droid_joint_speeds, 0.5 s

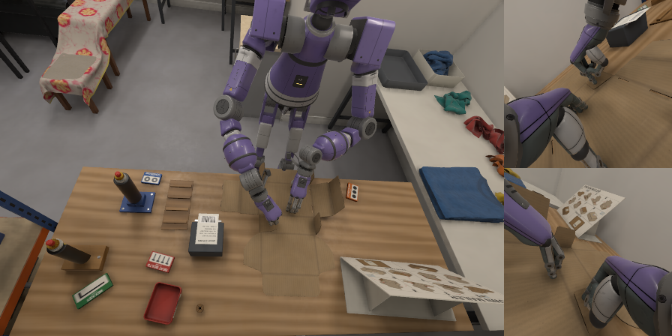R joints 60 21 -57 59 73 -37 -28, 567 -44 23, 1 17 -98, 70 70 13, 0, tips 21 44 80, 17 47 124, 6 43 75, -10 40 66. L joints 43 24 -60 96 3 -65 55, 463 35 15, 4 0 -100, -99 14 -4, 96, tips 15 13 122, 21 -105 125, 4 -106 126, -12 -107 122. Torso joints 497. Base. Camera 922 -210 937, -54 5 -84, -9 99 12

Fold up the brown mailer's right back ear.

[0.07, 0.33, 0.00, 0.49, -0.01, -0.15, 0.29, 1.00, 0.000, 0.000, 0.000, 0.000, 0.000, 0.001, 0.000, 0.000, 0.000, 0.000, 0.000, 0.000, -0.03, 0.01, 0.00, 0.03, -0.09, 0.01, 0.04, 0.08, 0.000, 0.000, 0.000, 0.000, 0.000, 0.000, 0.001, 0.002, -0.001, 0.000, 0.000, 0.000, 0.000, 0.000, 0.000, 0.000]
